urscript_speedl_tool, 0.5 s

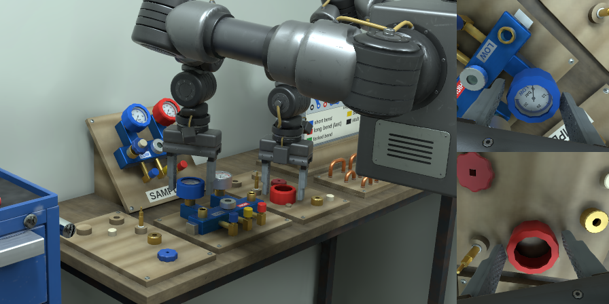R 146 574 1598, 0 100 0, 93 0 -36, 71. L -55 526 1475, 0 100 0, -96 0 27, 69. Base. Camera 595, 1 29 96, 100 -4 0

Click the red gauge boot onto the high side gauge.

speedl(in_tool([0.001, -0.001, 0.004, 0.00, 0.00, 0.00]), a=5) # right
rq_move(147) # right
speedl(in_tool([0.000, 0.000, 0.000, 0.00, 0.00, 0.00]), a=5) # left
rq_move(96) # left
set_base([0.000, 0.000, 0.000])
